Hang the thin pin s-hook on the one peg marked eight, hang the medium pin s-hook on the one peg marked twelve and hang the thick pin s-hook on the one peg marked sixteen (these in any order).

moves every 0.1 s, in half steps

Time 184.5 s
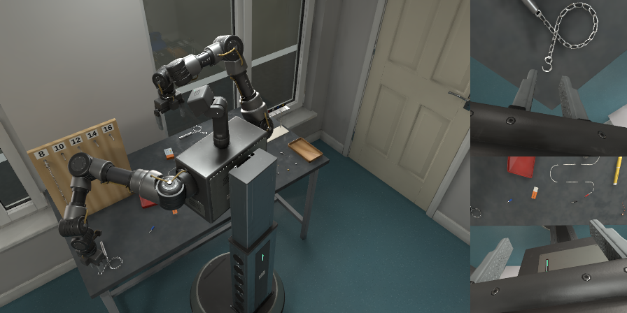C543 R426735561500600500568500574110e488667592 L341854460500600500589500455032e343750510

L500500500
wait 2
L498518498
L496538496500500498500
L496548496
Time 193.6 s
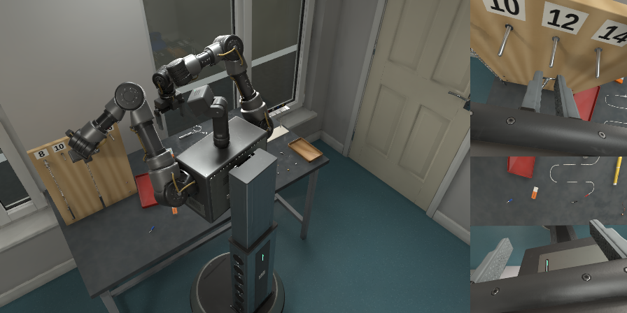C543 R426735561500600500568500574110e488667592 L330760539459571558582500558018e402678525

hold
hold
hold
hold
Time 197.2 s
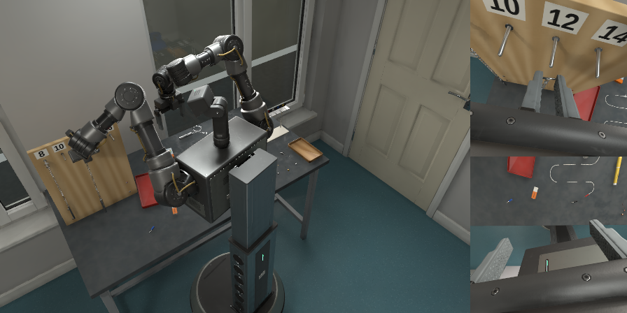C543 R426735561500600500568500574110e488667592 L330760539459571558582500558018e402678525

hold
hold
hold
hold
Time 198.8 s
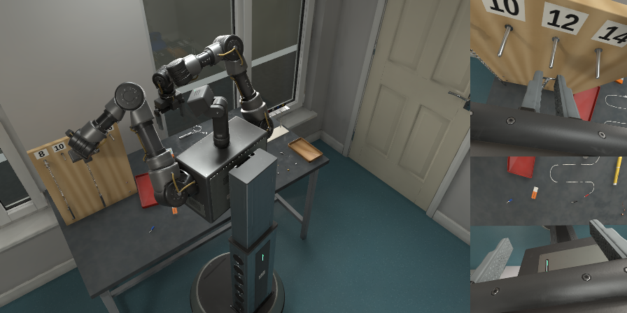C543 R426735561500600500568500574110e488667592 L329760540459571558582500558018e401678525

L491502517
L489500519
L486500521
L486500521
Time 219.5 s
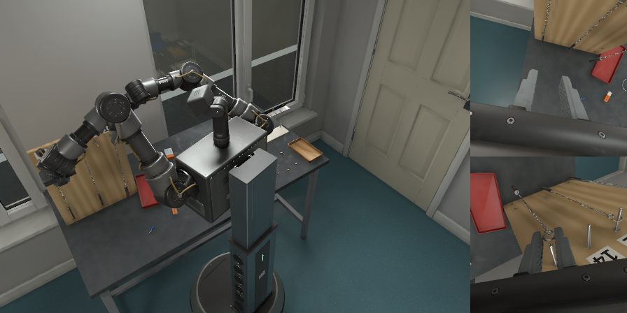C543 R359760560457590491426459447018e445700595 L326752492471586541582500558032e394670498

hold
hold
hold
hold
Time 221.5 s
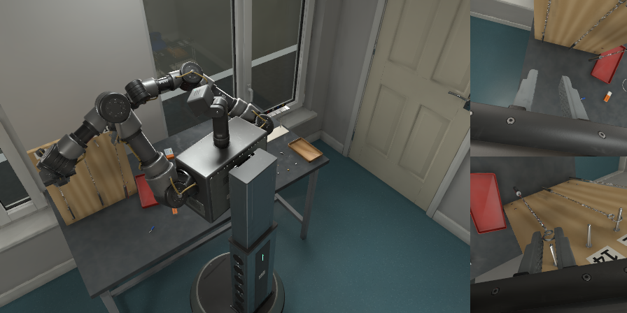C543 R359760560457590491426459447018e445700595 L326752492471586541582500558032e394670498

hold
hold
hold
hold
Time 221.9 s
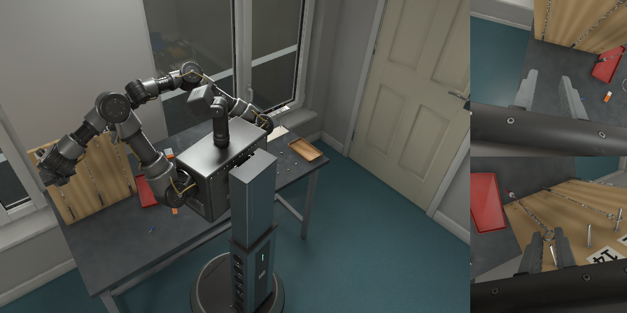C543 R359760560457590491426459447018e445700595 L326752492471586541582500558032e394670498

hold
hold
hold
hold
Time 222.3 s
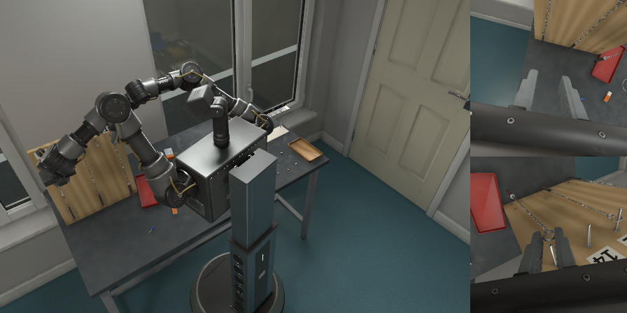C543 R359760560457590491426459447018e445700595 L326752492471586541582500558032e394670498

hold
hold
hold
hold
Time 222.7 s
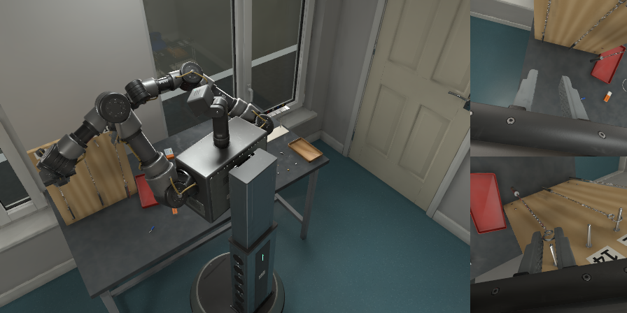C543 R359760560457590491426459447018e445700595 L326752492471586541582500558032e394670498

hold
hold
hold
hold
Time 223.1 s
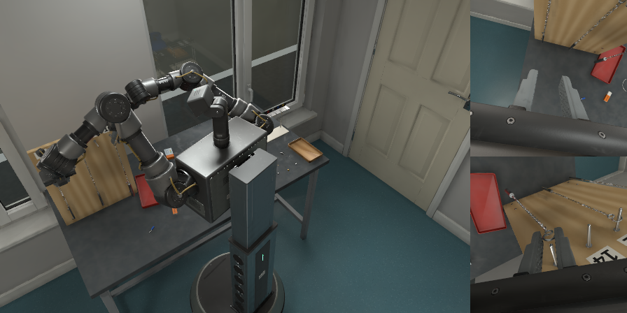C543 R359760560457590491426459447018e445700595 L326752492471586541582500558032e394670498

hold
hold
hold
hold
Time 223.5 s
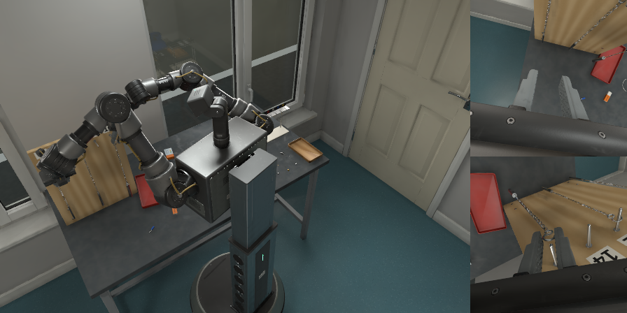C543 R359760560457590491426459447018e445700595 L326752492471586541582500558032e394670498

hold
hold
hold
hold
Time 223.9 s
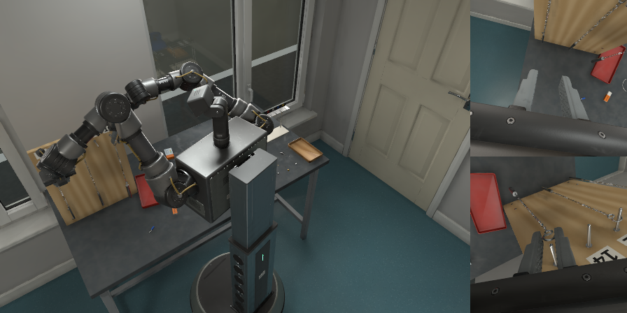C543 R359760560457590491426459447018e445700595 L326752492471586541582500558032e394670498

hold
R496502506
R491502509
R489502515
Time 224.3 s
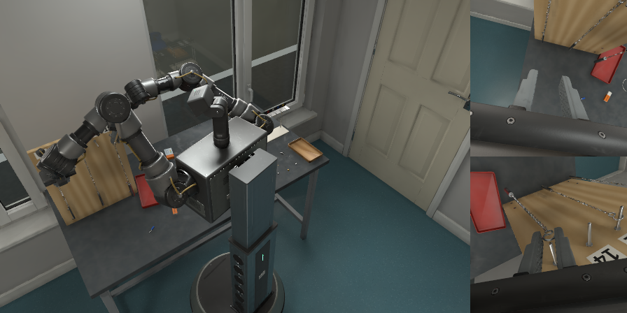C543 R358760561457590491426459447018e445701595 L326752492471586541582500558032e394670498

R489500517
R489500519
R486498521
R484498523
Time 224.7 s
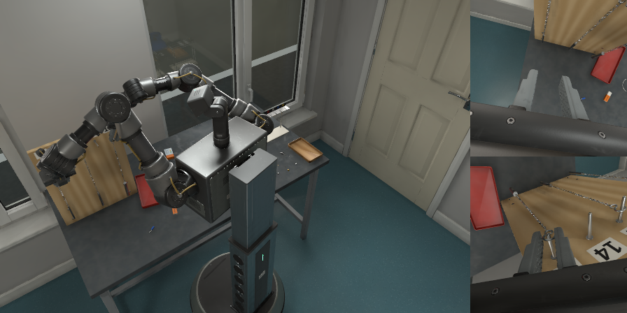C543 R356761565457590491426459447018e444702595 L326752492471586541582500558032e394670498

R486500523
R489504517
R491504513500500500514
hold
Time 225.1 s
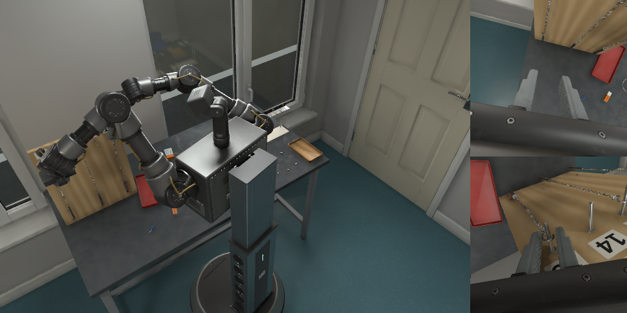C543 R353761568457590491426459447028e443703595 L326752492471586541582500558032e394670498

R500500502
hold
hold
hold
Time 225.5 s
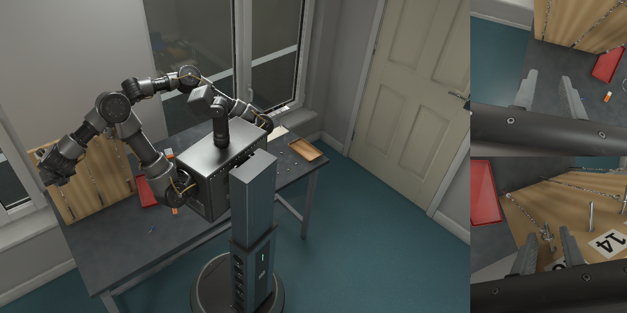C543 R353761568457590491426459447032e443704595 L326752492471586541582500558032e394670498

hold
hold
hold
hold
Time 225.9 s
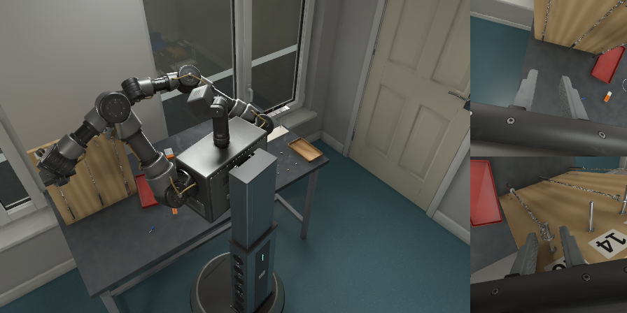C543 R353761568457590491426459447032e443704595 L326752492471586541582500558032e394670498

hold
hold
hold
hold
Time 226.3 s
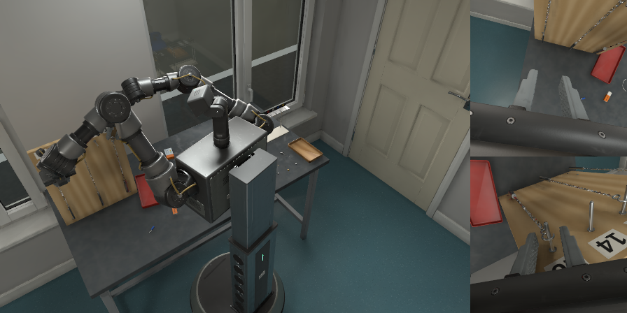C543 R353761568457590491426459447032e443704595 L326752492471586541582500558032e394670498

hold
hold
hold
hold
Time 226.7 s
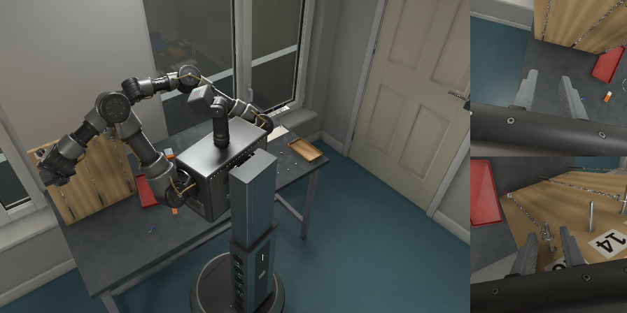C543 R353761568457590491426459447032e443704595 L326752492471586541582500558032e394670498

hold
hold
hold
hold
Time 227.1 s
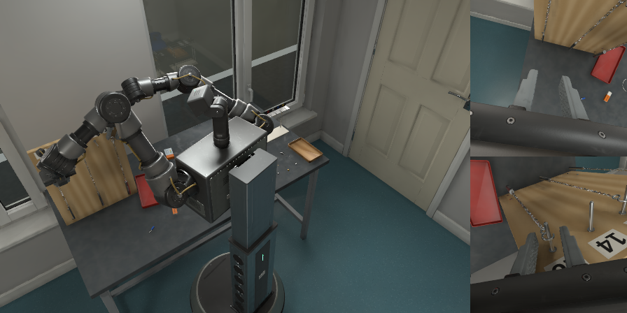C543 R353761568457590491426459447032e443704595 L326752492471586541582500558032e394670498

hold
hold
hold
hold
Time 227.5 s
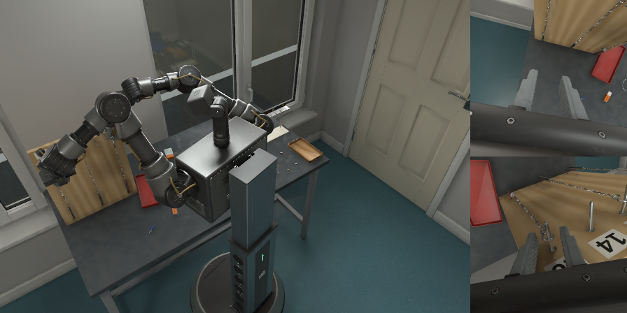C543 R353761568457590491426459447032e443704595 L326752492471586541582500558032e394670498

hold
hold
hold
hold
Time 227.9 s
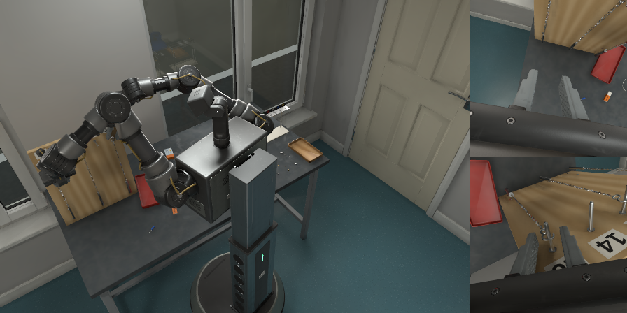C543 R353761568457590491426459447032e443704595 L326752492471586541582500558032e394670498

hold
hold
hold
hold
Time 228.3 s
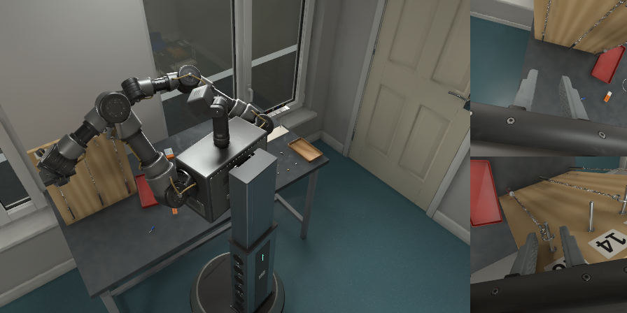C543 R353761568457590491426459447032e443704595 L326752492471586541582500558032e394670498

hold
hold
hold
hold
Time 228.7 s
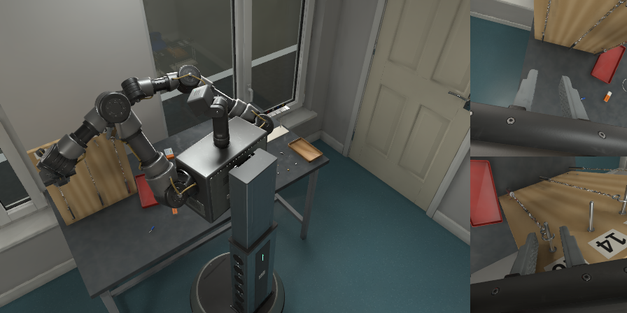C543 R353761568457590491426459447032e443704595 L326752492471586541582500558032e394670498

R502494496
R507486492
R517478485
R528472476
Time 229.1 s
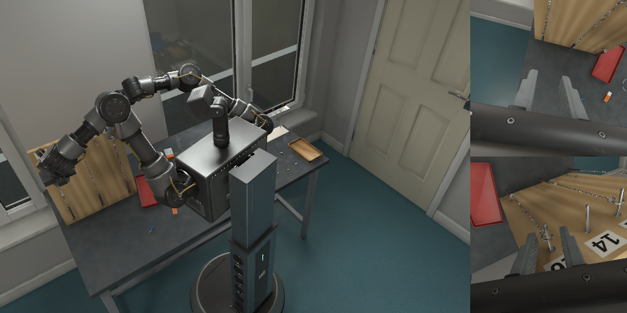C543 R355758566457590491426459447032e444702595 L326752492471586541582500558032e394670498

R541466465
R551464456
R566464447
R575468441e536460503
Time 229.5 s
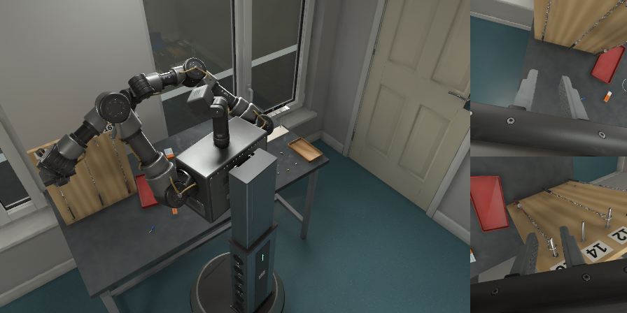C543 R366752557456590491426459447032e449696595 L326752492471586541582500558032e394670498

R577472441
R572478443
R562482452
R549486463
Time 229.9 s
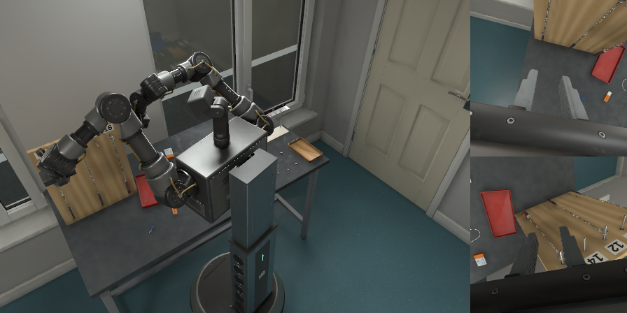C543 R379747547456589491426459447032e455689595 L326751492471586541582500558032e394670498

R534492474
R521496484
R511498493
hold
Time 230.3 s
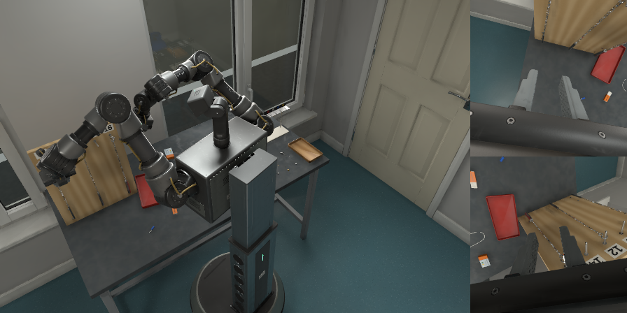C543 R383746544457590491426459447032e456688595 L326752492471586541582500558032e394670498

hold
hold
hold
hold
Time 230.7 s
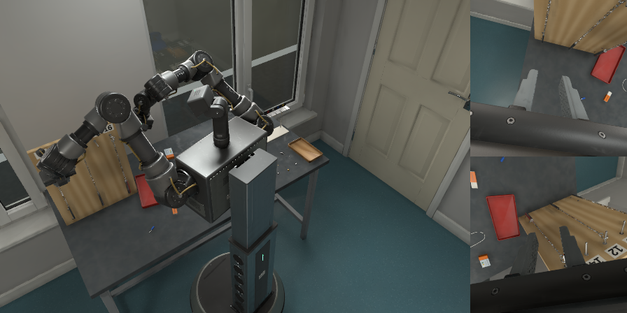C543 R383746544457590491426459447032e456688595 L326752492471586541582500558032e394670498

hold
hold
hold
hold
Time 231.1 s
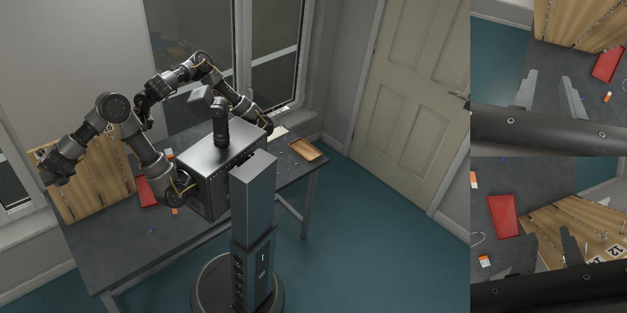C543 R383746544457590491426459447032e456688595 L326752492471586541582500558032e394670498

done
